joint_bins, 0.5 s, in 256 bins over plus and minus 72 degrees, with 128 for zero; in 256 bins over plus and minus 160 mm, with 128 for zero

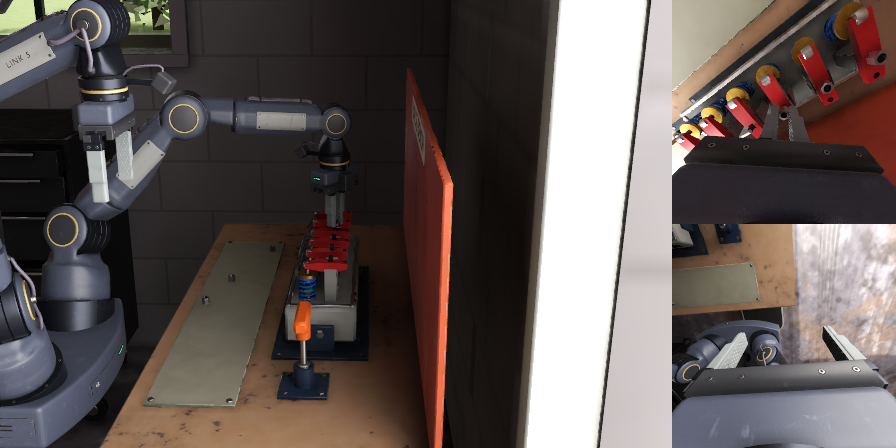R joints -114 15 -118 71 -7 114 -7, 309 -275 437, 0 0 -100, 0 -100 0, 110. L joints -9 45 -27 49 -1 86 132, 604 302 193, 0 0 -100, 62 79 0, 14. Torso joints 587. Base. Camera 672 -1368 738, -4 95 -32, 100 4 -1

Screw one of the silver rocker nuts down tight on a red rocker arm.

128 128 128 128 128 128 128 255 129 127 131 129 126 127 109 0 128 128 128 128
